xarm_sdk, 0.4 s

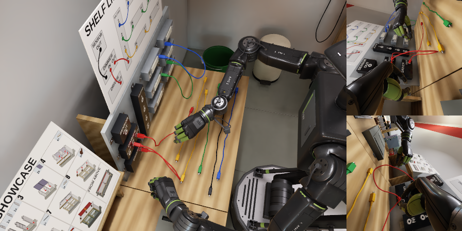R 561 113 104, 71 25 -66, 13 87 47, 0, tips 16 37 122, 17 57 123, 6 43 73, -10 40 65, -21 39 58. L 582 342 113, 71 -7 -70, -23 92 -32, 8, tips 15 -31 125, 15 -63 125, 6 -43 75, -10 -40 66, -22 -39 60. Base. Camera 365 675 1066, 20 -56 -80, -96 -28 -5
right.set_servo_cartesian([560.5, 113.3, 104.3, 144.3, 35.9, 148.7])
right.set_gripper_position(0)
right.move_thumb(15.5, 37.1, 121.9)
right.move_index(16.5, 56.7, 122.7)
right.move_middle(6.2, 43.4, 72.9)
right.move_ring(-9.7, 40.4, 65.1)
right.move_little(-21.4, 38.9, 58.2)
left.set_servo_cartesian([581.7, 342.4, 113.3, -155.7, 39.8, -150.1])
left.set_gripper_position(67)
left.move_thumb(15.2, -30.6, 124.6)
left.move_index(15.3, -62.9, 125.4)
left.move_middle(6.0, -43.3, 74.6)
left.move_ring(-9.9, -40.4, 66.3)
left.move_little(-21.6, -38.9, 60.1)
base.move(0.0, 0.0, 0.0)

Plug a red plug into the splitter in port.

right.set_servo_cartesian([505.1, 77.2, 104.9, 154.6, 34.1, 139.1])
right.set_gripper_position(84)
right.move_thumb(14.5, 29.1, 124.9)
right.move_index(14.5, 64.6, 125.7)
right.move_middle(6.2, 43.4, 73.9)
right.move_ring(-9.7, 40.4, 66.1)
right.move_little(-21.4, 38.9, 59.2)
left.set_servo_cartesian([582.0, 342.3, 113.2, -155.8, 39.7, -150.2])
left.set_gripper_position(70)
left.move_thumb(15.4, -30.9, 124.7)
left.move_index(15.0, -63.4, 125.5)
left.move_middle(5.8, -43.6, 73.7)
left.move_ring(-10.2, -40.5, 65.8)
left.move_little(-21.2, -38.9, 60.4)
